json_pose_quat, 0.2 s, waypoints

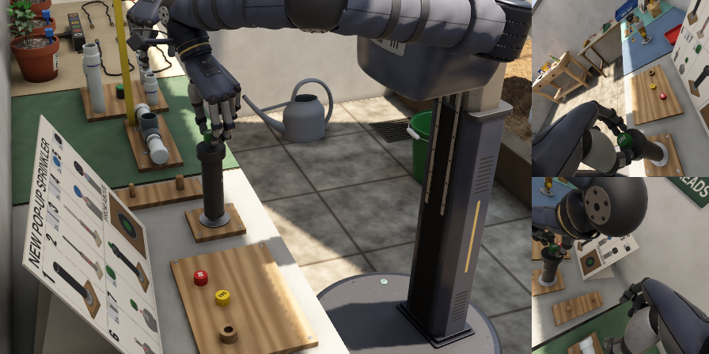R 527 -207 1055, 0 0 -100, 87 50 0, 40, tips 15 9 125, 15 84 125, 7 44 74, -10 40 66, -21 39 59. L 506 18 983, -1 0 -100, 22 -98 0, 29, tips 15 -25 125, 23 -69 126, 6 -68 125, -10 -40 66, -21 -39 60. Base. Camera 880 1049 1546, -36 -78 -52, -90 43 -1
{"right": {"position": [0.527, -0.207, 1.055], "rotation": [0.002, -0.501, -0.866, -0.001], "gripper": 0.040, "thumb": [0.015, 0.009, 0.125], "index": [0.015, 0.084, 0.125], "middle": [0.007, 0.044, 0.074], "ring": [-0.010, 0.040, 0.066], "little": [-0.021, 0.039, 0.059]}, "left": {"position": [0.506, 0.018, 0.983], "rotation": [0.001, -0.994, -0.110, 0.004], "gripper": 0.029, "thumb": [0.015, -0.025, 0.125], "index": [0.023, -0.069, 0.126], "middle": [0.006, -0.068, 0.125], "ring": [-0.010, -0.040, 0.066], "little": [-0.021, -0.039, 0.060]}, "base": [0.000, 0.000, 0.000]}

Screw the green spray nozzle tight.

{"right": {"position": [0.526, -0.208, 1.056], "rotation": [0.002, -0.500, -0.866, -0.001], "index": [0.015, 0.085, 0.125]}, "left": {"position": [0.506, 0.018, 0.985], "rotation": [0.000, -0.982, -0.188, 0.001], "thumb": [0.015, -0.024, 0.125], "index": [0.024, -0.070, 0.126], "middle": [0.006, -0.069, 0.125], "little": [-0.021, -0.040, 0.059]}}
